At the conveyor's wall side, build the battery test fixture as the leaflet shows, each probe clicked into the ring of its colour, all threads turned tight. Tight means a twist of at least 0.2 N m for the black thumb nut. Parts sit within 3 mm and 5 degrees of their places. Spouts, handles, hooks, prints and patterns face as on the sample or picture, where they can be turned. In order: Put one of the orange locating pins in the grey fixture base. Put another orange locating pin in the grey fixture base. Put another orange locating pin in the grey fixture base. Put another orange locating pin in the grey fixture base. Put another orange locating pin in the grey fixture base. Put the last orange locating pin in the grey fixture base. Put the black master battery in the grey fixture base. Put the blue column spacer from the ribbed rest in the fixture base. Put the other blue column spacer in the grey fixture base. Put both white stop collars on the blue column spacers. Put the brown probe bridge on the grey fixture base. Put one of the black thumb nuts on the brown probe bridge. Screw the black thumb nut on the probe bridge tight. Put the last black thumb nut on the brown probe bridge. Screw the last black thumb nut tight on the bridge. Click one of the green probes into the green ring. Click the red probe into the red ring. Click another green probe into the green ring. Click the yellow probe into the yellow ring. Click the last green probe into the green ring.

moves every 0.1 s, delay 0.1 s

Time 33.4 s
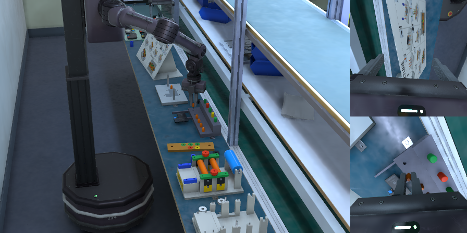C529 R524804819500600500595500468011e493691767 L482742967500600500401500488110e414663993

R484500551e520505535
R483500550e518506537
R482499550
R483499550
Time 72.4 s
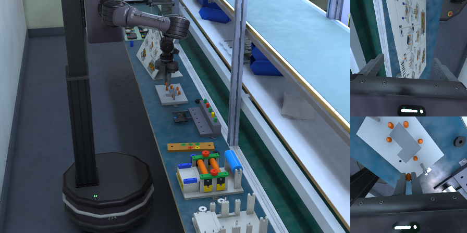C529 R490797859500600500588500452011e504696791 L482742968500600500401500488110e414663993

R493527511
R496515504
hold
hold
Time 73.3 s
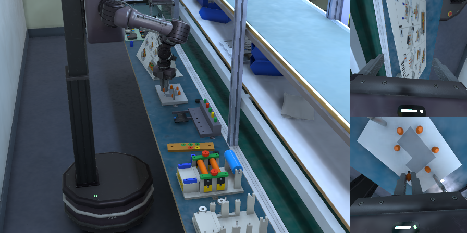C529 R488807864500600500588500452011e505704800 L483742968500600500401500488110e414663993

hold
R499499498
hold
R499500499
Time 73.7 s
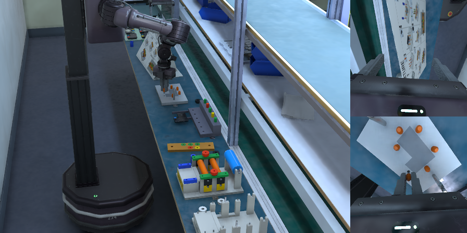C529 R488807863500600500588500452011e505704800 L483742968500600500401500488110e414663993

R499501499
R499504499
R499507499
R499508499
R500509499
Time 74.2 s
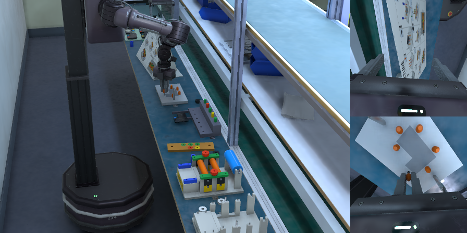C529 R488809864500600500588500452011e505705800 L483742968500600500401500488110e414663993

R500511499
R499513499
R499514498
R499513498
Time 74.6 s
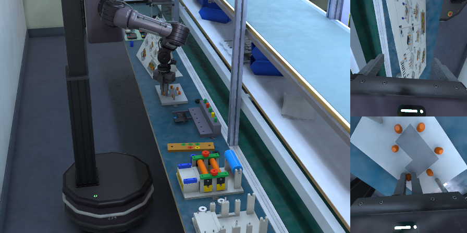C529 R488813864500600500588500452011e504707801 L482742968500600500401500488110e414663993

Re499505505
hold
hold
hold
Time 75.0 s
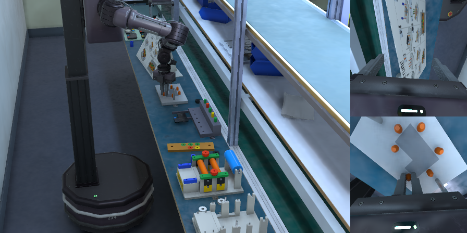C529 R488813864500600500588500453011e504707801 L482742967500600500401500488110e415663993

R499507498500501500510
R499501498500501500508
R499500498
hold
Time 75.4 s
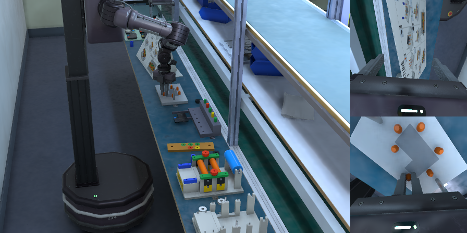C529 R488813864499600500588500452011e504707801 L483742968500600500401500488110e415663993

hold
R499499499
hold
hold
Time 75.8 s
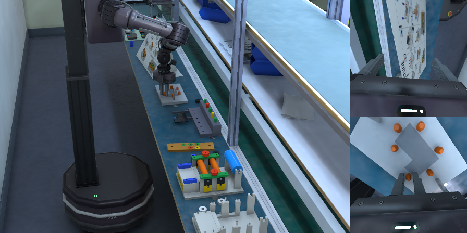C529 R488813863500600500588500452019e504707801 L482742968500600500401500488110e414663993

hold
R500487499
R500473499500500500540
R500462496500500500540
R502459489500498500540e502474488
